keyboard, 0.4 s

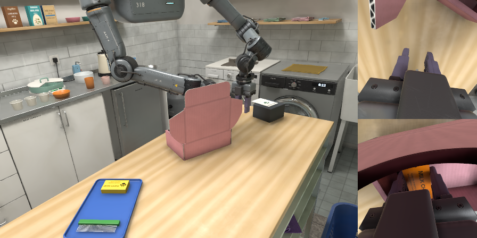R 108 521 1009, -1 100 0, -87 -1 -49, 49. L 264 434 1069, 0 100 0, -69 0 72, 35. Base. Camera 559, -2 40 92, 100 6 0

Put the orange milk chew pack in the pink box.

R> f17 x2
